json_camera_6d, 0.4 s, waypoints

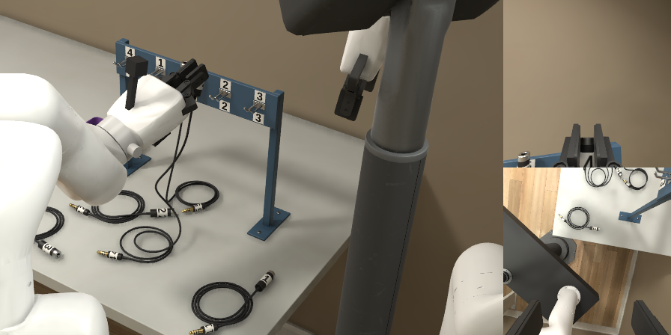R 150 -104 1209, -20 80 57, 36 -49 80, 89. L -101 -151 1391, 69 -64 34, 69 44 -57, 14. Camera 1009, 6 -83 -56
{"right": {"position": [0.150, -0.104, 1.209], "rotation": [-0.914, -0.361, 0.188, 0.357, -0.488, 0.797], "gripper": 0.089}, "left": {"position": [-0.101, -0.151, 1.391], "rotation": [-0.219, -0.631, -0.744, 0.694, 0.435, -0.573], "gripper": 0.014}}

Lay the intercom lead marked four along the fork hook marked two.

{"right": {"position": [0.150, -0.104, 1.209], "rotation": [-0.914, -0.360, 0.188, 0.356, -0.488, 0.797], "gripper": 0.089}, "left": {"position": [-0.093, -0.152, 1.420], "rotation": [-0.327, -0.483, -0.812, 0.730, 0.417, -0.542], "gripper": 0.000}}
